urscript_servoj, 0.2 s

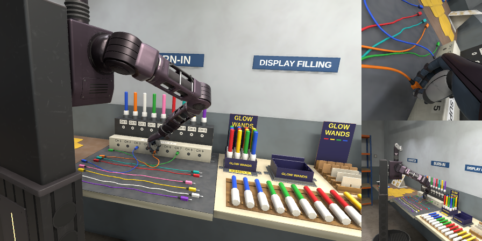R joints 66 30 -108 82 110 -30 -81, 453 -17 42, 22 7 -97, -31 95 0, 7, tips 12 28 104, 20 48 105, 5 48 106, -9 36 47, -18 35 42. Torso joints 731. Base. Camera -379 -569 421, 88 43 -20, 45 -89 5
servoj([1.1573, 0.5291, -1.8795, 1.4366, 1.9117, -0.5242, -1.4117])
rq_move(232)
set_thumb([0.012, 0.028, 0.104])
set_index([0.020, 0.048, 0.105])
set_middle([0.005, 0.048, 0.106])
set_ring([-0.009, 0.036, 0.047])
set_little([-0.018, 0.035, 0.042])
set_torso([0.731])
set_base([0.000, 0.000, 0.0000])

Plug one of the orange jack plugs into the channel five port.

servoj([1.1594, 0.5293, -1.8817, 1.4398, 1.9079, -0.5210, -1.4054])
rq_move(255)
set_thumb([0.013, 0.040, 0.100])
set_index([0.019, 0.044, 0.104])
set_middle([0.005, 0.040, 0.102])
set_ring([-0.009, 0.036, 0.046])
